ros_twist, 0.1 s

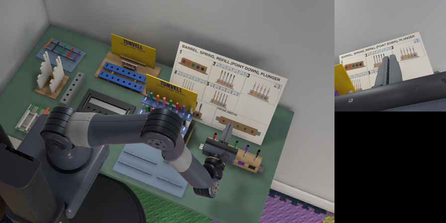R 342 -471 256, 99 2 14, 2 -100 0, 1. Base. Camera -488 -543 1689, 48 17 -86, 41 -91 4

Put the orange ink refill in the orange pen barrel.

twist: {linear: {x: 0.037, y: 0.002, z: -0.007}, angular: {x: 0.00, y: 0.00, z: 0.00}}
gripper: {position: 0.000}
cmd_vel: {linear: {x: 0.000, y: 0.000}, angular: {z: 0.00}}
